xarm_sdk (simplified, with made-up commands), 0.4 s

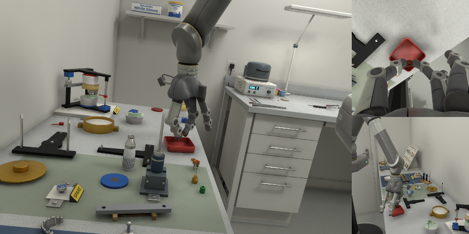R 506 -299 917, -4 -10 -99, -34 -94 10, 11, tips 0 -21 175, 30 94 176, 0 14 177, -30 97 176. Camera 293 502 1181, 28 -92 -26, -94 -32 13
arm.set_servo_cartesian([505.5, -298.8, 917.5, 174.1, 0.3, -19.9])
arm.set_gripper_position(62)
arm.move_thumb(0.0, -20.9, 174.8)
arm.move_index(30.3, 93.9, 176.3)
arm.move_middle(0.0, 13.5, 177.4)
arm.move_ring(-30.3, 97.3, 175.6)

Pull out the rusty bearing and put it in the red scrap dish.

arm.set_servo_cartesian([511.3, -297.8, 891.9, 174.0, 0.2, -19.9])
arm.set_gripper_position(0)
arm.move_thumb(0.0, -15.8, 173.3)
arm.move_index(30.3, 93.8, 176.8)
arm.move_middle(0.0, 3.0, 173.0)
arm.move_ring(-30.3, 94.9, 176.6)
